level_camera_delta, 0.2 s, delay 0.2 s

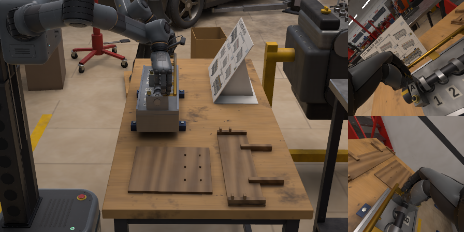R -28 678 1559, 1 100 -7, 8 -7 -99, 5, tips 15 36 123, 24 57 125, 6 59 125, -13 41 57. L -30 678 1971, 7 100 0, -100 7 1, 6, tips 17 -36 123, 24 -58 125, 6 -58 125, -13 -42 57. Base. Camera 865, 0 45 89, 100 0 0

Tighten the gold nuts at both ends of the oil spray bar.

R499496500500497500511t500493500i501508500m500507500r500499501 L500496500500498500510t500507500i501494500m500493500r500501502
